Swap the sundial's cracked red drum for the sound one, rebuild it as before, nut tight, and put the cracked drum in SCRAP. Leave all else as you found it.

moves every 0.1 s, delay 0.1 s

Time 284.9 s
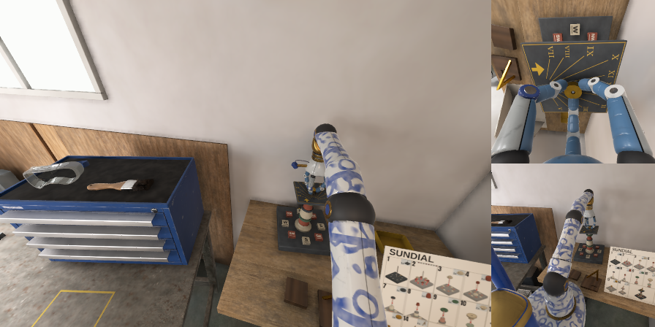C533 R571625394500600497576502565022t500481646i517508646m484510646e556576317

R501498499500554500500
R500498499501554499500i480493489m515487490
R500498499501553499500t500512494i482495491m513488492e501496497
R501498499501553500500t500514493i479494489m514487490
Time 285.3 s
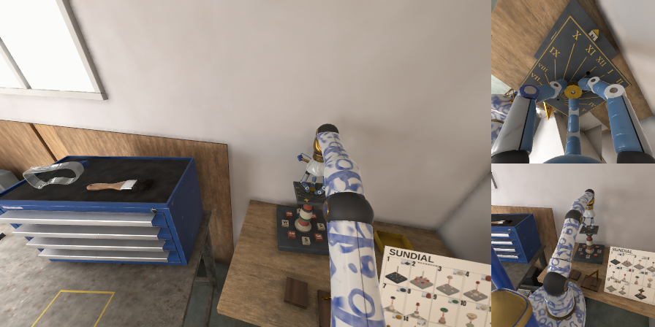C533 R571625394498600498600502492022t500481646i517508646m484511646e556575317

R501498499500550500500
R500498499500532500500m514486491
R500498499500512500500i479495490
hold
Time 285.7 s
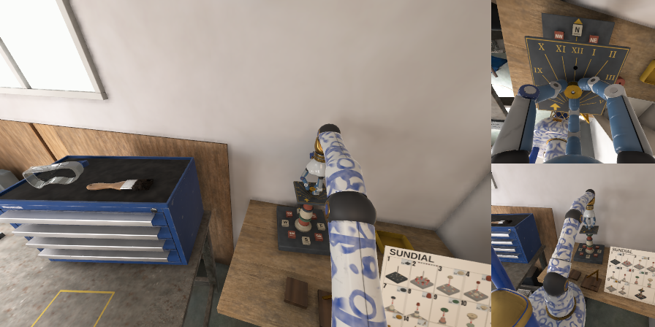C533 R571624394496600499585503447022t500481646i518507646m485511646e556574316

hold
Rt500511495i485495493m511490493
Rt500504499i494499498m504496498
Rt500499500i500501500m499500500
R500497499t500499500i501501500
R500493499501501499500t500498500i501501500m498501500
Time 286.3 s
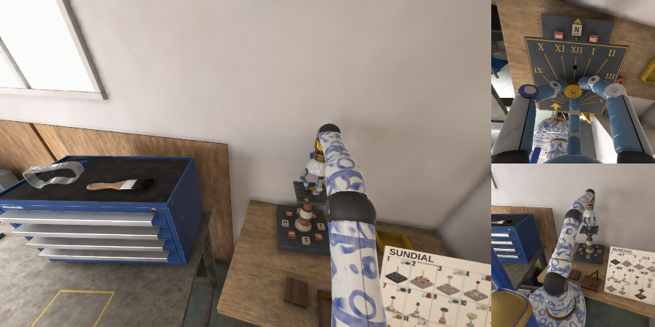C533 R571624394497600499585502447026t500479647i520508647m483512646e556574316

R500488499t500498499i501501499m498501499
R500484499502500500500t500495500i504504500m495503500
R500486500502500500500t500489500i509507500m490504500
R500491500i508507500m490504500
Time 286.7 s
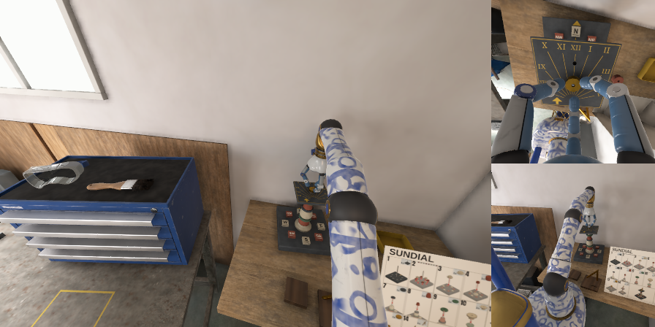C533 R571618394497600502585503447036t500474647i523511646m479515646e555573315

Rm493502500
Ri502503500
hold
hold
hold
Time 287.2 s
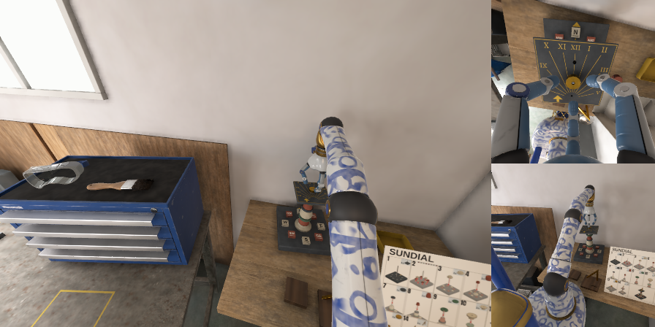C533 R571618394497600502585503447049t500467647i528516646m472516646e555573316

hold
R500500500
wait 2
R500494495500497500500
R499489487499494501500
R497490469498487501500
R496495453496480501500
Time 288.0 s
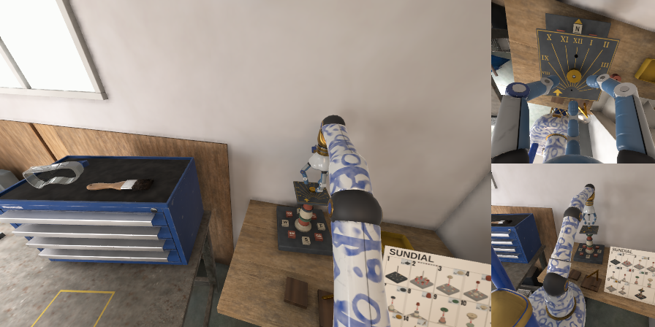C533 R571615388497600500590503456049t500467647i528516646m472516646e554565309

R497502443494473501500
R499510440493468501500
R501518440492463501500
R503522442491461500500
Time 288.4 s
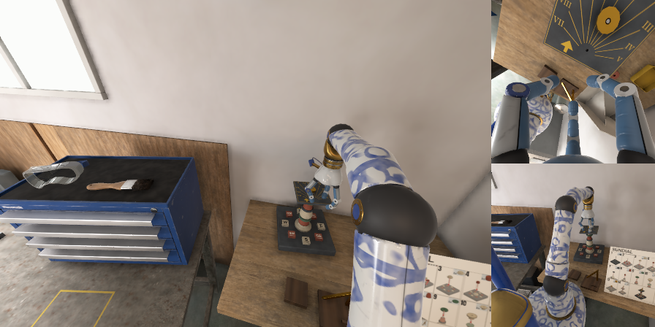C533 R570619363498600491600502500049t500467647i528516646m472516646e552549290

R506527444491459498500
R508530447492458497500
R511534449492459496500
R514537452493460495500
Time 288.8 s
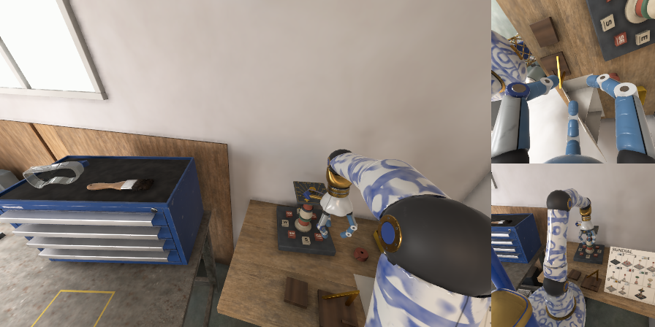C533 R574632340512598483582500557049t500467647i528516646m472516646e550543276

R517540456494462495500
R518542459495466495500
R520543464496471495500
R520540470498476495500
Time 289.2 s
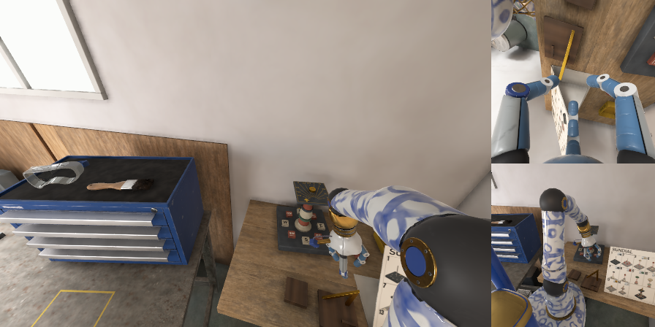C533 R582650322528595486543500590049t500467647i528516646m472516646e548540268

R515531479499484497500
R510520487499491499500
R505509495500496499500
R502503499
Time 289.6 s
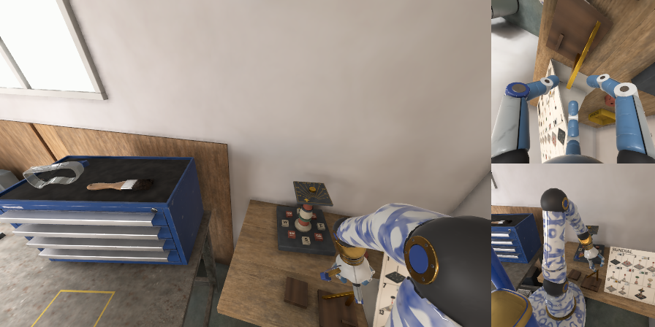C533 R587660316532594490527500596049t500467647i528516646m472516646e549541269

hold
hold
R500499500
hold
hold
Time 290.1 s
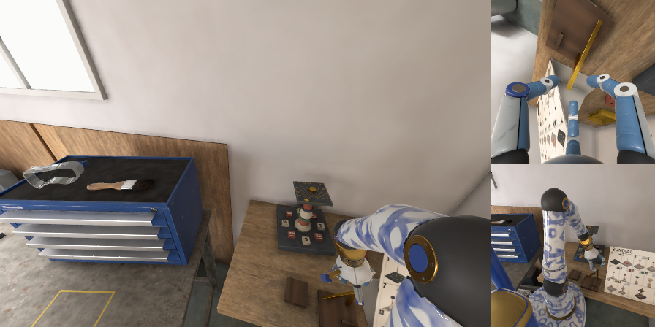C533 R587659316533594491528500596049t500467647i528516646m472516646e549541269

hold
R500505500500499502500t500505500i496498500m503498500
R499511499501498503500
R500515499501498502500t500505500i496498500
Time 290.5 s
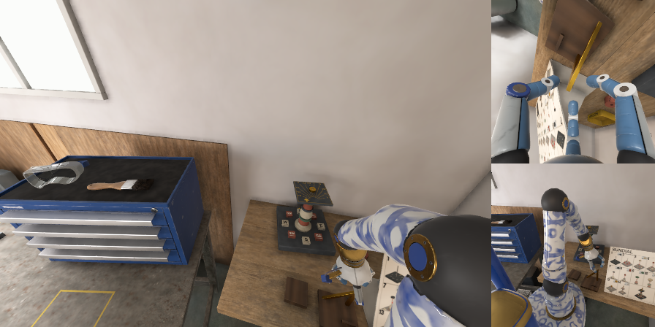C533 R587662315531595492526500596044t500470646i526515646m474515646e550541270

R500516499t500504500i496498500m503498500
R500516500t500503500i497498500m503498500
R500513500t500505500i496498500
R500508500t500505500i496498500m503498500
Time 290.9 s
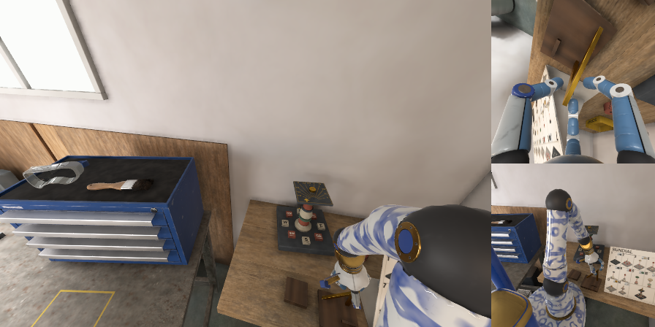C533 R587668315530595492526500597035t500475646i522513646m477513646e552543275

Rt500505500i496498500m503498500
Rt500505500i496498500m503498500
Rt500505500i496498500m503498500
Rt500505500i496497500m503498500
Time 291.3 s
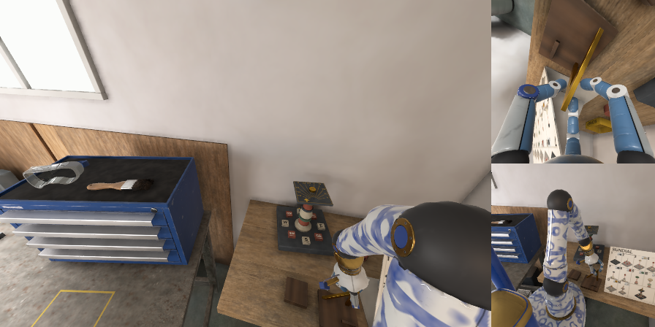C533 R587669315530595492525500597025t500481646i518510646m480511646e552543276

Rt500505500i496497500m503498500
Rt500505500i496497500m503498500
Rt500505500i496498500m503498500
Rt500499500i495497500m503498501
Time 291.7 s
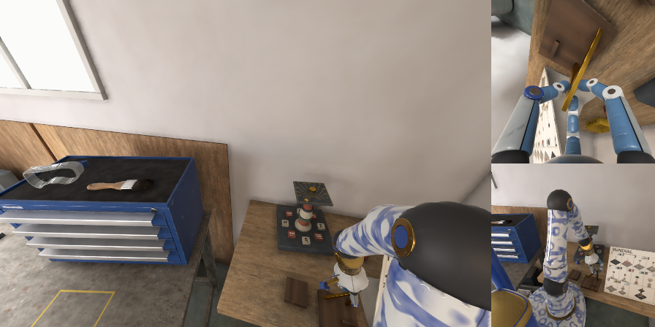C533 R587669315530595492525500597016t500487647i514508647m484509646e552543276

Rt500499500m503498501
Ri495496499m504498500
Ri494496499m505497499
Rm505497499
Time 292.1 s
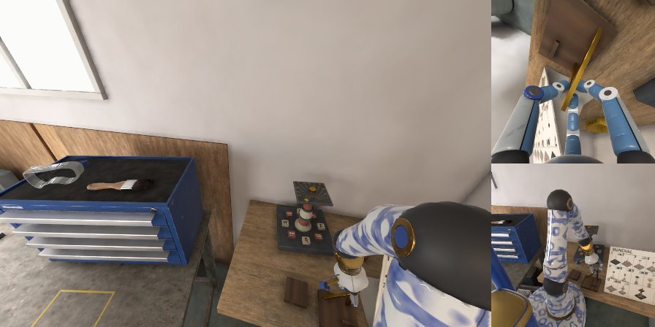C533 R587669315530595492525500597012t500485647i510506647m487507647e552543276

Ri495496499m505497500
Ri495496499
Rt500506498i495496497m503498498
Rt500512494i488492492m510494493
Rt500518491i482488486m516490488
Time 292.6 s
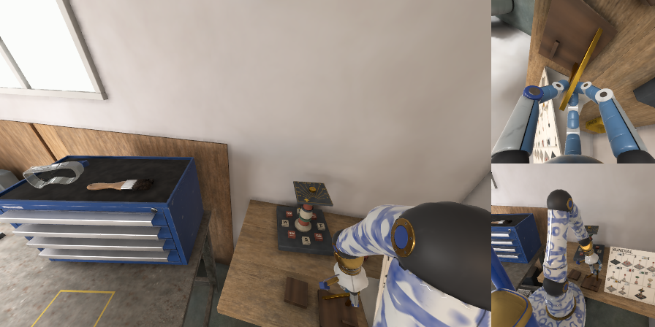C533 R587669315530595492525500597005t500485647i506505647m492505646e552543276

R500499500t500518490i482487485m516489487
R500497500m516489489
R500494500i483487487
R500492500t500517491m515490489
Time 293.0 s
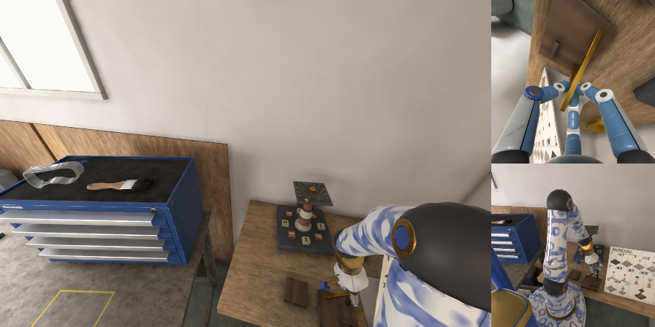C533 R587668315530595492526500597003t500486646i505505646m493505645e552543275

R500489500m515489489
R500480500
R500471501500499500500
R499461504500495500500i484486487
